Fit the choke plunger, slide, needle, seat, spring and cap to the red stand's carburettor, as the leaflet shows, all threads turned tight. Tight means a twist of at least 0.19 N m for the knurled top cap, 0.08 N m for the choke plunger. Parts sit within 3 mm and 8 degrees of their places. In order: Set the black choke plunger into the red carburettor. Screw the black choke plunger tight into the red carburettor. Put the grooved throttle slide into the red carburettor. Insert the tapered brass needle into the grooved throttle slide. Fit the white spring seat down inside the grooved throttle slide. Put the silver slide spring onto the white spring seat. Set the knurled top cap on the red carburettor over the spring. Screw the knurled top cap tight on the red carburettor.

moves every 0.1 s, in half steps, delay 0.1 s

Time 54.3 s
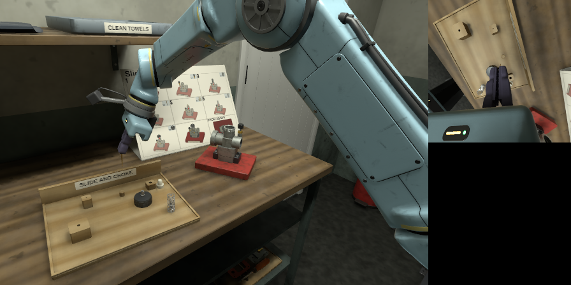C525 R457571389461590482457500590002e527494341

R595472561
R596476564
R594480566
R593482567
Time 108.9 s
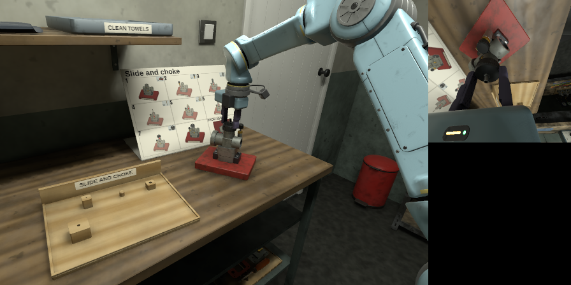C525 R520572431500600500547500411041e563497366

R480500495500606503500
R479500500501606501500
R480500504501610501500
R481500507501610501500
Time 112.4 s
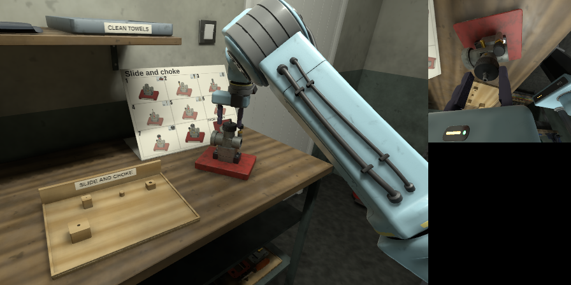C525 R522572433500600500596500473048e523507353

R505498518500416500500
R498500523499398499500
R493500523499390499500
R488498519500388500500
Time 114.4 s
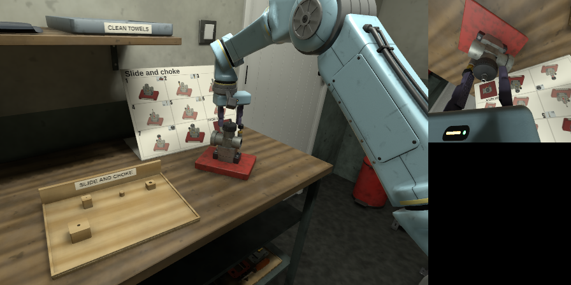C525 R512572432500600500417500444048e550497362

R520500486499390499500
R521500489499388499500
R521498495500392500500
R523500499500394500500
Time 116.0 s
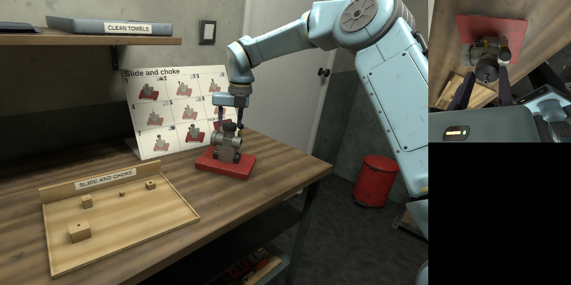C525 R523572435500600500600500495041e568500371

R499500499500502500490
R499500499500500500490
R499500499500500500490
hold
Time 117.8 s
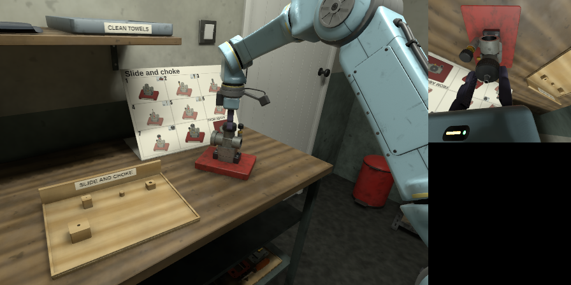C525 R516572430500600499470499405041e555497363

R481498510501612501500
R484498515503612500500
R487498518501614501500
R491498519500614500500
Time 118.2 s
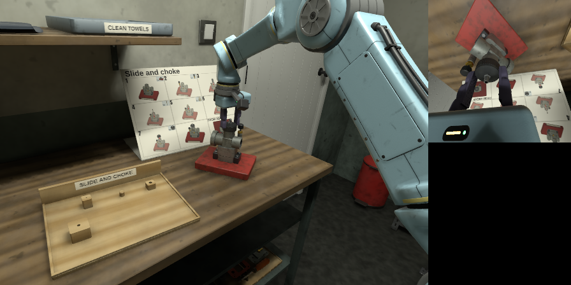C525 R513572433500600500409500459041e547499363

R495498520500614500500
R501498520501614501500
R504498520501618501500
R509498516501616501500
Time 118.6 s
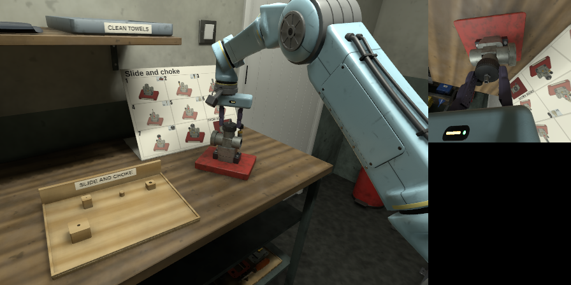C525 R513572437500600500409500542041e541503363

R512498514501614501500
R515498511501616501500
R517498508501616501500
R519498503501618501500
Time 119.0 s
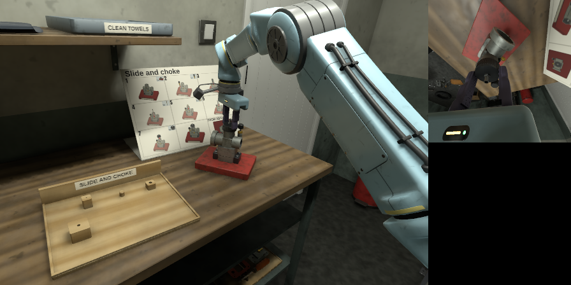C525 R516573440500600499473501596041e537506363

R518498498503614500500
R519498493503614500500
R518498489503616500500
R513498485503614500500
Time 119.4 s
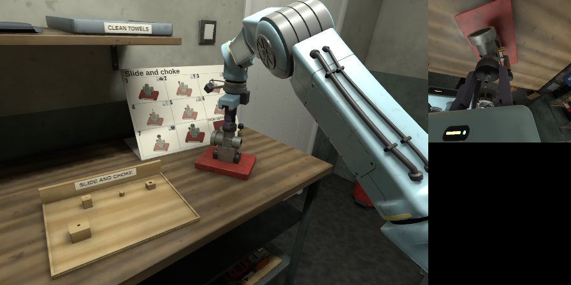C525 R520573440500600500555501583041e532506360

R510498482501616499500
R507498480500616500500
R503498479500608500500
R500498482500592500500
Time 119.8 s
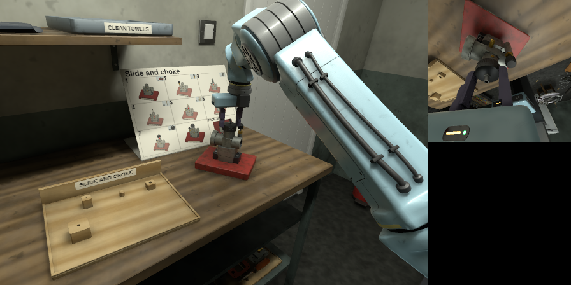C525 R522573436500600500599500512041e524508355

R498498485500570500510
R500496492500536500507e478510488
R501494496500512500500
R501498499
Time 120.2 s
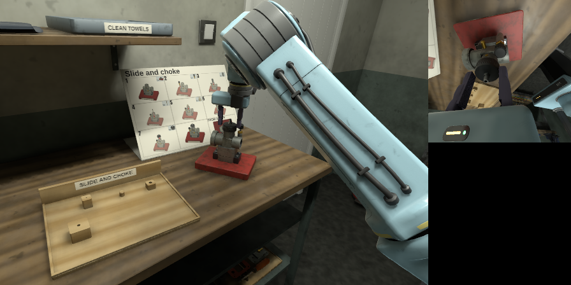C525 R522572434500600500595500470048e520510353

hold
hold
hold
hold
R503498505500472500500
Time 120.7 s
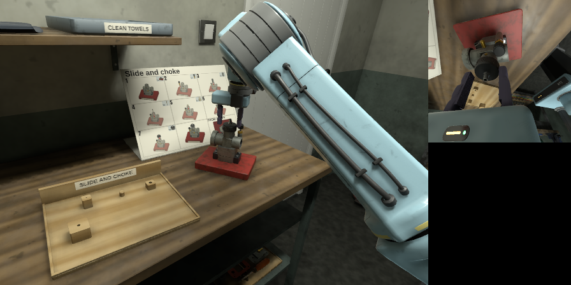C525 R522572433500600500595500470048e520510353

R506498511500440500500
R505498518500414500500
R498500520500400500500
R493500523499390499500
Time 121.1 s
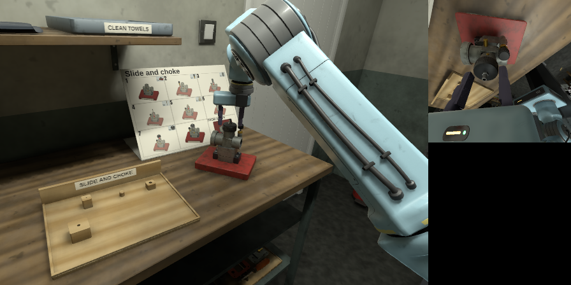C525 R523572436500600500598500519048e526507356

R490500520499390499500
R484500518500388500500
R482498514500388500500
R478498510500388500500
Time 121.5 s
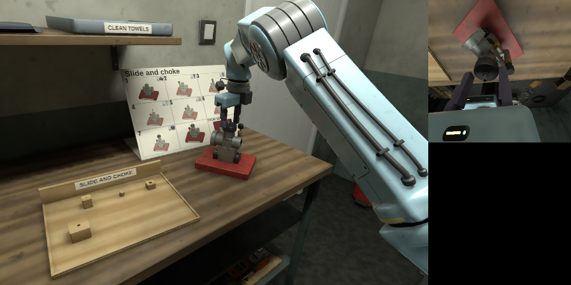C525 R520572440500600500552500585048e533506361

R476500506499388499500
R477502498499390499500
R477502496499388499500
R481500491500390500500
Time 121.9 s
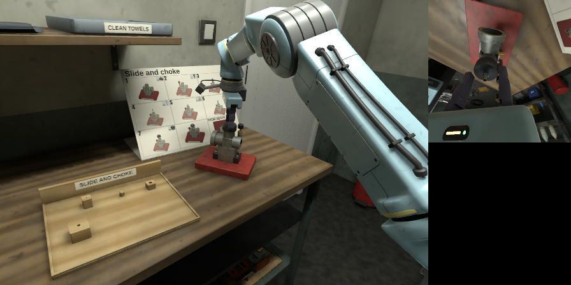C525 R515572441500600500471500596048e537506364

R481500488500390500500
R483500482500390500500
R486500480499390499500
R493498478500390497500
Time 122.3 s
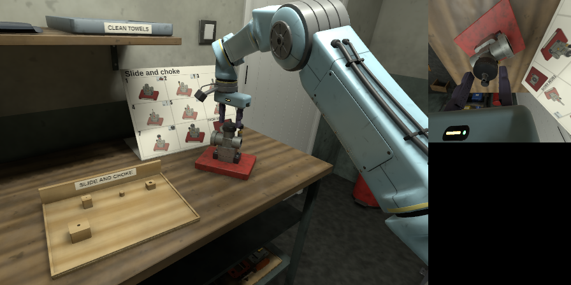C525 R512572438500600500410500543048e541503363

R499500477501388499500
R504500477500390500500
R507500477499388499500
R510500480499388499500
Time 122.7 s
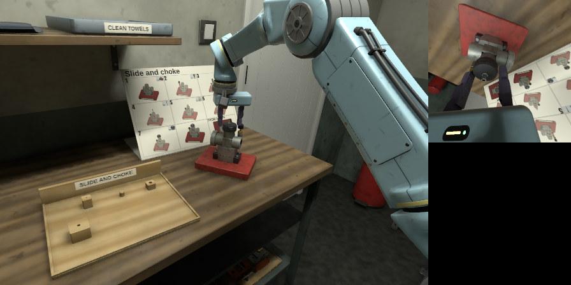C525 R512571433500600500407500462048e547498362

R515500484500388500500
R520500486500388500500
R522500490500388500500
R521500495499392499500
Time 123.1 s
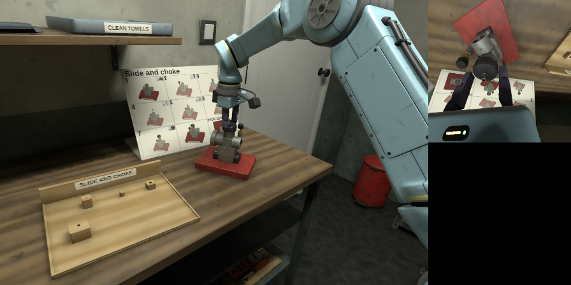C525 R515571429500600500466500406048e555495362

R523500499500394497500
R523500504500394500500
R522500509500394500500
R518502513500396500500
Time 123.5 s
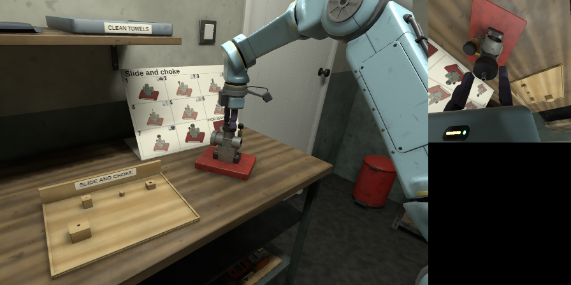C525 R520571430500600500545500410048e562495365

R514502515499398499500
R512500516499406499500
R509500516500414500500
R502502513500432500500
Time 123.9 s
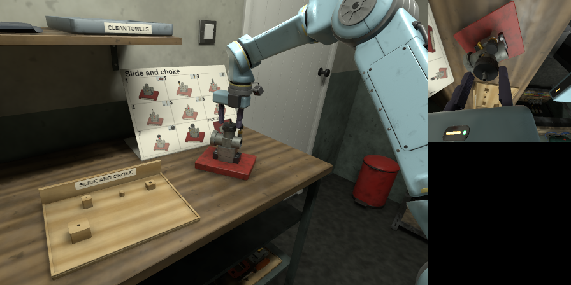C525 R523572433500600500593500464048e567498368

R499504510500452500460
R496504507500474500460
R497502503500490500460
R499500501500498500460
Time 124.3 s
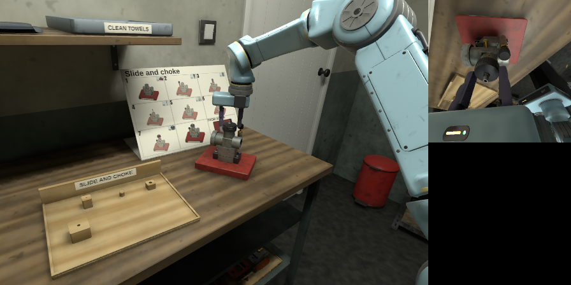C525 R523572435500600500600500494041e568500370

hold
hold
R498500496500528500500
R498500490500558500500
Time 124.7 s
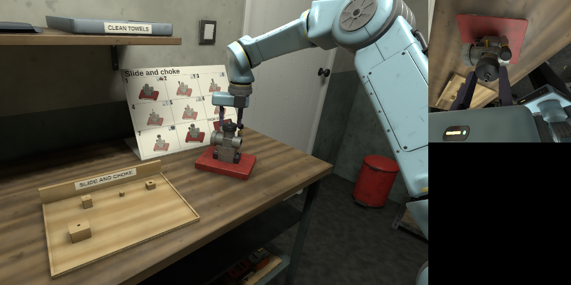C525 R522572435500600500600500493040e567499370

R494500486500582500500
R492500485500594500500
R488500486501602501500
R485500487501604501500
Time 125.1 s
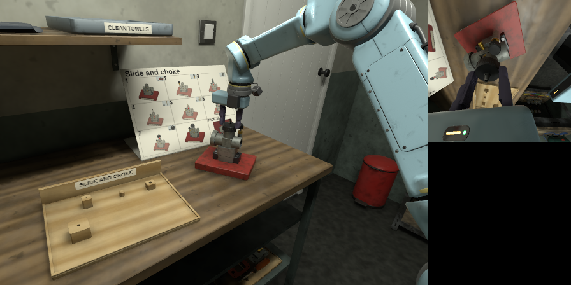C525 R521572432500600500576500435040e563496366

R482500490501602501500
R481500494501604501500
R480500498501606501500
R480500501501606501500
